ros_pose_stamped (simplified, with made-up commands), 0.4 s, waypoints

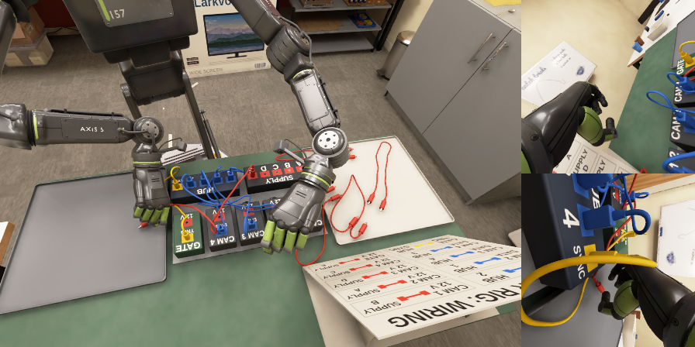R 462 -166 29, 13 -60 -79, 97 23 -1, 14, tips 17 27 106, 18 67 108, 6 44 74, -10 40 66, -21 39 60. L 706 70 149, 41 -35 -84, -29 82 -49, 13, tips 17 -27 107, 17 -67 108, 6 -43 75, -10 -40 66, -21 -39 60. Base. Camera 812 -51 625, -48 29 -82, 46 89 5
right_pose: {position: {x: 0.4616, y: -0.1659, z: 0.0290}, orientation: {x: 0.585, y: 0.743, z: -0.205, w: 0.251}}
right_gripper: {position: 0.0137}
right_thumb: {thumb_x: 0.0173, thumb_y: 0.0266, thumb_z: 0.1062}
right_index: {index_x: 0.0177, index_y: 0.0667, index_z: 0.1078}
right_middle: {middle_x: 0.0064, middle_y: 0.0439, middle_z: 0.0739}
right_ring: {ring_x: -0.0101, ring_y: 0.0401, ring_z: 0.0660}
right_little: {little_x: -0.0212, little_y: 0.0394, little_z: 0.0596}
left_pose: {position: {x: 0.7056, y: 0.0695, z: 0.1488}, orientation: {x: -0.194, y: 0.939, z: -0.224, w: 0.175}}
left_gripper: {position: 0.0130}
left_thumb: {thumb_x: 0.0168, thumb_y: -0.0273, thumb_z: 0.1067}
left_index: {index_x: 0.0174, index_y: -0.0670, index_z: 0.1076}
left_middle: {middle_x: 0.0063, middle_y: -0.0434, middle_z: 0.0746}
left_ring: {ring_x: -0.0099, ring_y: -0.0400, ring_z: 0.0665}
left_little: {little_x: -0.0214, little_y: -0.0387, little_z: 0.0600}
base: {forward: 0.0000, left: 0.0000, turn_left: 0.000}

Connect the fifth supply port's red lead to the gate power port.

right_pose: {position: {x: 0.4613, y: -0.1658, z: 0.0026}, orientation: {x: 0.576, y: 0.731, z: -0.231, w: 0.285}}
right_gripper: {position: 0.0139}
right_thumb: {thumb_x: 0.0174, thumb_y: 0.0264, thumb_z: 0.1063}
right_middle: {middle_x: 0.0064, middle_y: 0.0439, middle_z: 0.0741}
right_ring: {ring_x: -0.0102, ring_y: 0.0401, ring_z: 0.0659}
right_little: {little_x: -0.0218, little_y: 0.0395, little_z: 0.0592}
left_pose: {position: {x: 0.7054, y: 0.0694, z: 0.1487}, orientation: {x: -0.194, y: 0.939, z: -0.224, w: 0.174}}
left_gripper: {position: 0.0132}
left_thumb: {thumb_x: 0.0168, thumb_y: -0.0271, thumb_z: 0.1068}
left_index: {index_x: 0.0167, index_y: -0.0674, index_z: 0.1079}
left_middle: {middle_x: 0.0063, middle_y: -0.0434, middle_z: 0.0748}
left_little: {little_x: -0.0212, little_y: -0.0387, little_z: 0.0601}
base: {forward: 0.0000, left: 0.0001, turn_left: 0.000}
